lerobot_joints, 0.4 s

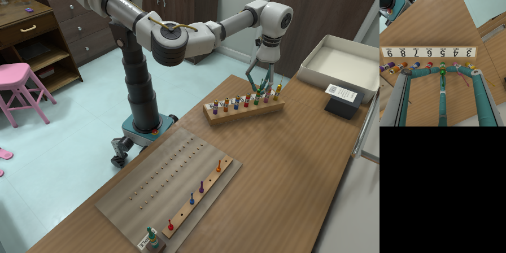R joints 71 14 -78 81 68 -94 50, 638 9 124, 2 -1 -100, 97 24 2, 20, tips 0 -16 198, 15 8 199, -14 8 199. Torso joints 396. Base. Camera 724 -790 724, -31 60 -74, 89 45 -1
{"j1.pos": 71.1, "j2.pos": 13.9, "j3.pos": -77.6, "j4.pos": 80.9, "j5.pos": 68.1, "j6.pos": -93.8, "j7.pos": 50.4, "grip.pos": 11, "thumb_x.pos": 0.0, "thumb_y.pos": -16.0, "thumb_z.pos": 198.3, "index_x.pos": 14.7, "index_y.pos": 8.3, "index_z.pos": 199.0, "middle_x.pos": -13.7, "middle_y.pos": 8.2, "middle_z.pos": 199.1, "t1.pos": 395.7, "forward.pos": 0.0, "left.pos": 0.0, "turn_left.pos": 0.0}

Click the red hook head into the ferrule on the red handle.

{"j1.pos": 72.3, "j2.pos": 14.1, "j3.pos": -76.7, "j4.pos": 81.9, "j5.pos": 69.1, "j6.pos": -95.4, "j7.pos": 50.9, "grip.pos": 13, "thumb_x.pos": 0.0, "thumb_y.pos": -17.9, "thumb_z.pos": 199.2, "index_x.pos": 14.9, "index_y.pos": 8.4, "index_z.pos": 199.0, "middle_x.pos": -16.0, "middle_y.pos": 9.7, "middle_z.pos": 199.1, "t1.pos": 395.7, "forward.pos": -0.1, "left.pos": 0.0, "turn_left.pos": 0.0}
